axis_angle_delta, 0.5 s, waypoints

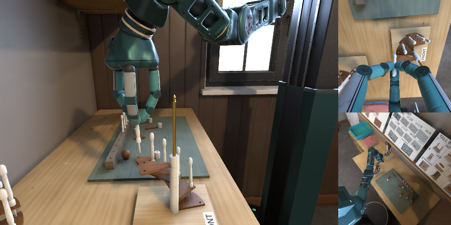R 526 406 220, -1 3 -100, -84 55 2, 2, tips 0 -10 152, 8 4 152, -8 4 152. Base. Camera 473 779 337, -3 -96 -28, -100 3 -1

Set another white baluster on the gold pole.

position: -1.3 2.1 -0.1; rotation: 0.67 -0.20 0.72 1.7; gripper: 0.0; thumb: 0.0 0.6 -0.3; index: -0.6 -0.5 -0.4; middle: 0.7 -0.5 -0.4
base: 0.0 0.0 0.0
